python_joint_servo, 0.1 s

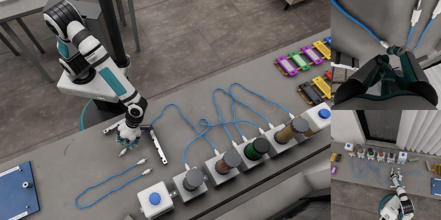R joints -60 15 120 -39 52 115, 388 325 64, 44 -24 -87, 76 -41 50, 24, tips 0 25 106, 16 -5 146, -16 -19 77, 5 -9 124, -16 -5 146. Torso joints 592. Base. Camera 654 578 1097, -43 -9 -90, -20 98 0
arm.servo_j([-1.054, 0.257, 2.098, -0.685, 0.905, 2.014])
arm.gripper.move(0.024)
arm.move_thumb(0.000, 0.025, 0.106)
arm.move_index(0.016, -0.005, 0.146)
arm.move_middle(-0.016, -0.019, 0.077)
arm.move_ring(0.005, -0.009, 0.124)
arm.move_little(-0.016, -0.005, 0.146)
torso.move(0.592)
base.move(0.000, 0.000, 0.000)

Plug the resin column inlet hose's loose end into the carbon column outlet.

arm.servo_j([-1.052, 0.320, 2.111, -0.732, 0.843, 2.083])
arm.gripper.move(0.031)
arm.move_thumb(0.000, 0.028, 0.100)
arm.move_middle(-0.013, -0.017, 0.093)
arm.move_ring(0.012, -0.017, 0.109)
